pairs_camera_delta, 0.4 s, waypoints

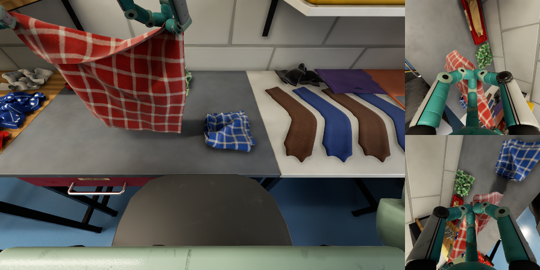R -60 -186 246, 0 -3 100, -21 98 3, 0, tips 0 -8 143, 8 4 142, -6 -1 141. L -331 -189 247, 0 -3 100, -20 -98 -3, 0, tips 0 9 143, 5 -1 141, -5 -3 142. Base. Head 0 52. Camera 1208, 0 -62 -78

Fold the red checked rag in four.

R: position x=+0 y=+0 z=+0 grip=+18 thumb thumb_x=+0 thumb_y=+19 thumb_z=-13 index index_x=-26 index_y=-15 index_z=-21 middle middle_x=+23 middle_y=-10 middle_z=-19 | L: position x=+0 y=+0 z=+0 grip=+19 thumb thumb_x=+0 thumb_y=-20 thumb_z=-13 index index_x=-24 index_y=+12 index_z=-20 middle middle_x=+24 middle_y=+14 middle_z=-20 | base forward=+0 left=+0 turn_left=+0.0
